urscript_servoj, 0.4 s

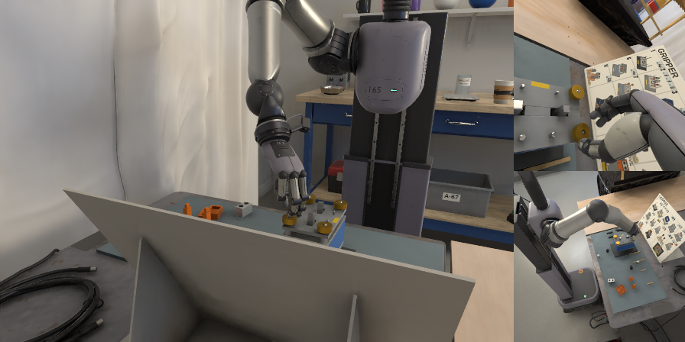R joints 127 15 14 97 50 -11 -102, 544 -77 891, 1 0 -100, 69 72 0, 27, tips 12 20 104, 20 60 105, 5 59 105, -8 34 55. Torso joints 775. Base. Camera 1098 141 1146, -85 -43 -31, -45 89 0
servoj([2.2131, 0.2670, 0.2478, 1.6963, 0.8773, -0.1958, -1.7869])
rq_move(168)
set_thumb([0.012, 0.020, 0.104])
set_index([0.020, 0.060, 0.105])
set_middle([0.005, 0.059, 0.105])
set_ring([-0.008, 0.034, 0.055])
set_torso([0.775])
set_base([0.000, 0.000, 0.0000])

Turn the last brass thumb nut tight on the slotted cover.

servoj([2.0340, 0.1699, 0.1640, 1.3168, 0.5893, -0.8199, -2.0063])
rq_move(169)
set_index([0.020, 0.059, 0.105])
set_torso([0.774])
set_base([0.000, 0.000, -0.0003])
